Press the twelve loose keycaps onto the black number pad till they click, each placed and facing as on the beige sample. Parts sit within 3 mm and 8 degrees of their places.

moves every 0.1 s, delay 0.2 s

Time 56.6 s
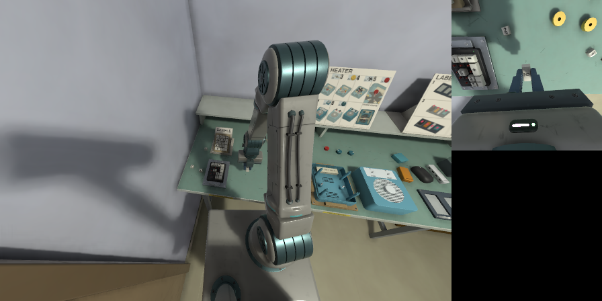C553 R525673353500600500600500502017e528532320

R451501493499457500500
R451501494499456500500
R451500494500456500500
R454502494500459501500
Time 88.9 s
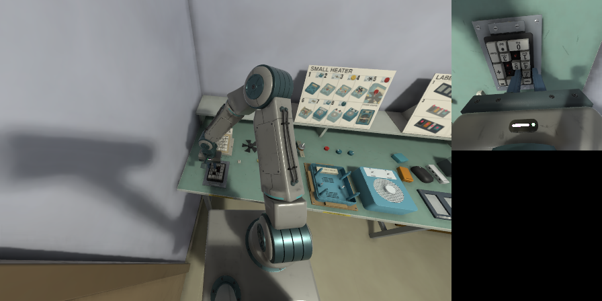C553 R480682360500600500401500512023e527551340

hold
hold
R501500500500500500477
hold
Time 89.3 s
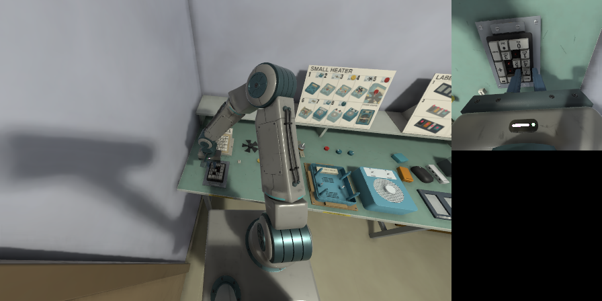C553 R480680360500600500401500512023e528550339

hold
hold
hold
R500502500
R500505500
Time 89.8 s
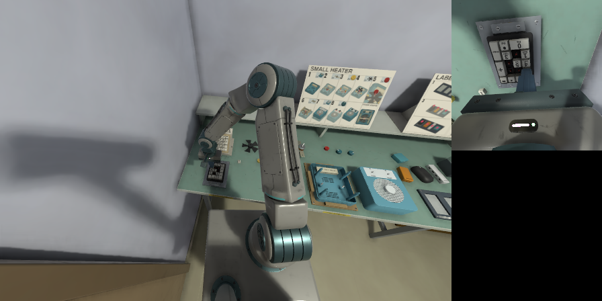C553 R480680360500600500401500512000e528550340

R500508500
R500508500
R500509500
hold
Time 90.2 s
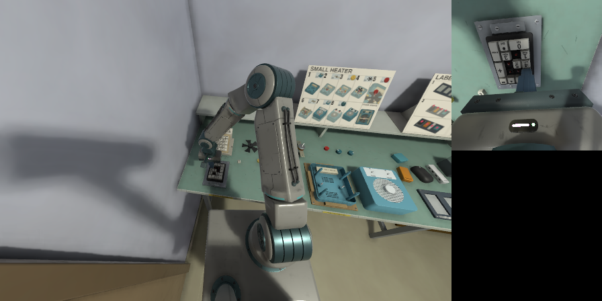C553 R480681360500600501401500512000e527551340

hold
R502502501499503500510
R506495502499506500513
R515487505500513500500
R523481507501522500515
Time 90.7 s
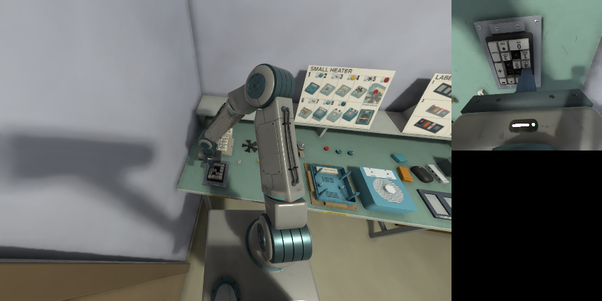C553 R480681360500600500401500514000e528551340

R532486510500531500500
R538493513500537500509
R541497515500539500500
R541499514500539500500
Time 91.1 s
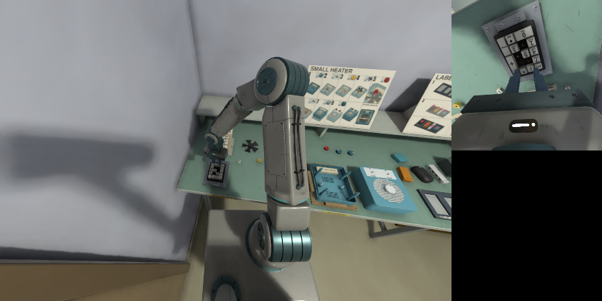C553 R489675364500600500410500543028e533545336

R541501514500540500500
R539504513500538500500
R534509512500533499500
R527513510500527499500
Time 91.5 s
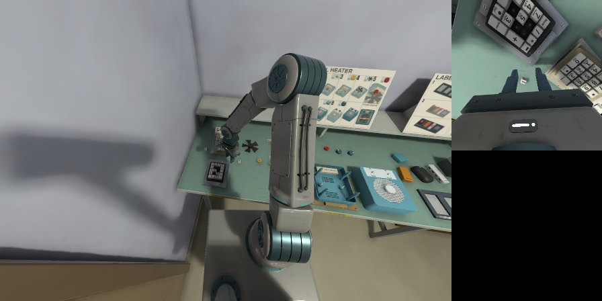C553 R507675370500600500449500586037e539542333

R517514506500517500500
R509511503500508500500
R504506501
hold
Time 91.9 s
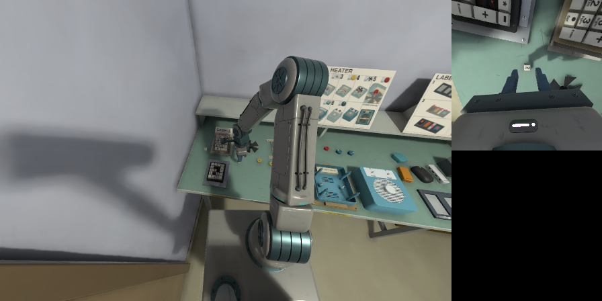C553 R518680374500600500487500599037e541545336

R500501500500500500500
hold
hold
hold
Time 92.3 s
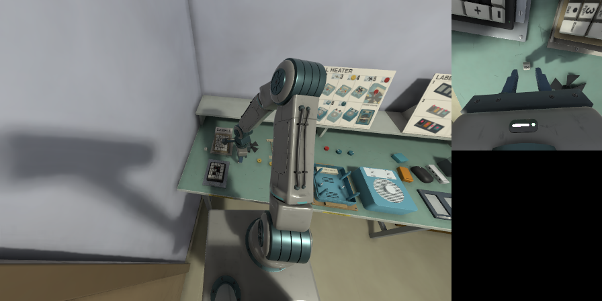C553 R519681375500600500489500599037e541546337

R499508499500500500493
R499515500
R499518500
R499515500
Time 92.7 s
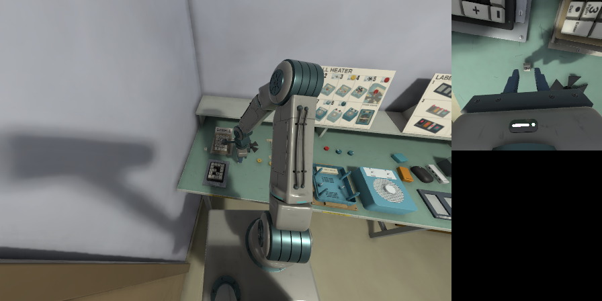C553 R519684375500600500490500599030e541547338

R500510500501501500500
hold
R500501500
hold
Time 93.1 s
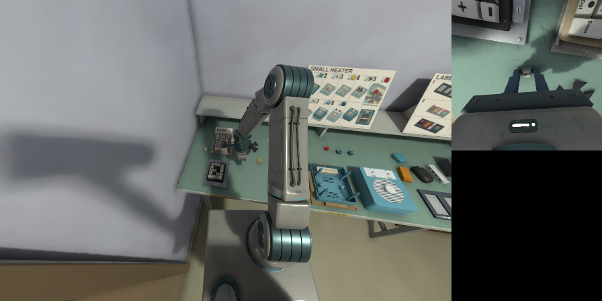C553 R519689374500600500490500600030e539551341

R500500500500500500484
hold
hold
hold
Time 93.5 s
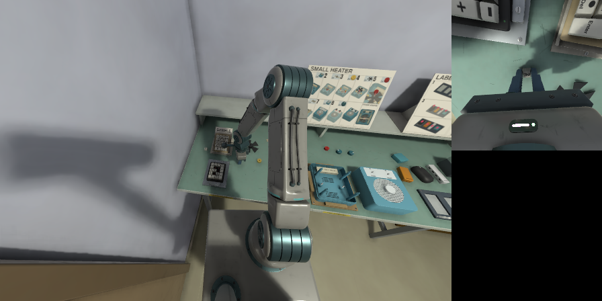C553 R519689374500600500490500600017e538551341

hold
R500500500500500500496
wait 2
R500491500
R499480499
R493469495500501500500
R485463490500502500500
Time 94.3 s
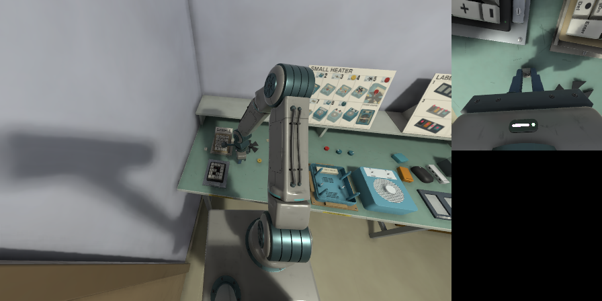C553 R519687374500600500490500600017e539550340

R472470481500505500500
R460481473499507500500
R451492469499508500500
R449498468500509500500
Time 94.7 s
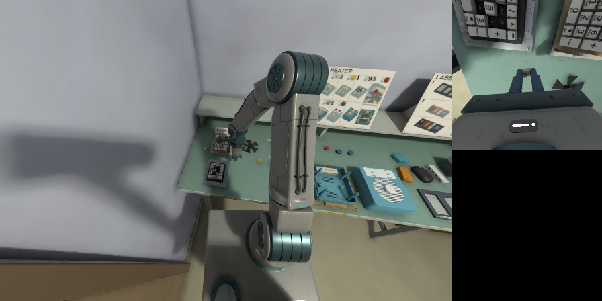C553 R510674368500600501496499600017e537540331

R452503469500509500500
R458506472500508500500
R470507480500505500500
R483506488500503500500
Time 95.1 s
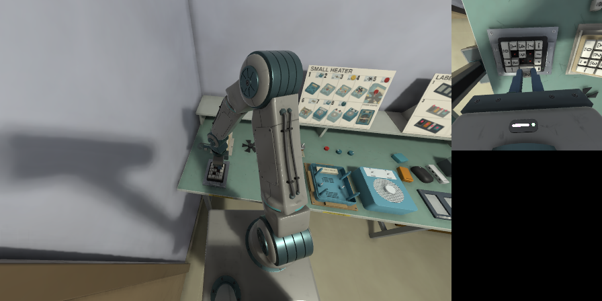C553 R489673355501600500509500600017e522537325

R493504495
hold
hold
R500500500
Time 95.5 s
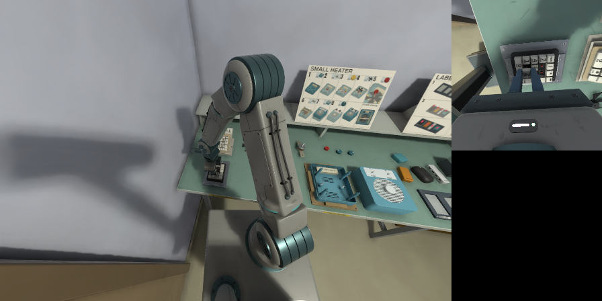C553 R483675350501600500513499599017e513538323

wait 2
R501504500
R502509501
R501511501
R501510500
R501507500500500501500
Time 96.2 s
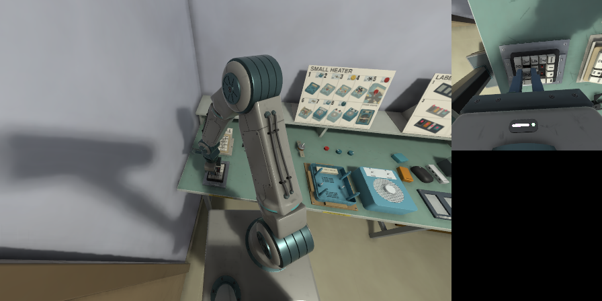C553 R483677350501600500513499599017e513540324

R500505500
R500503500
R500501500500500500510
R500500500500500500506
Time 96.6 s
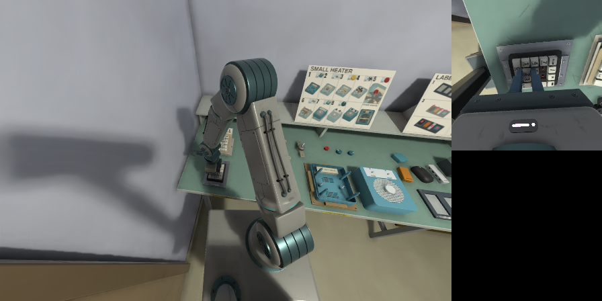C553 R483681350500600500513500599017e511542327

hold
hold
hold
hold
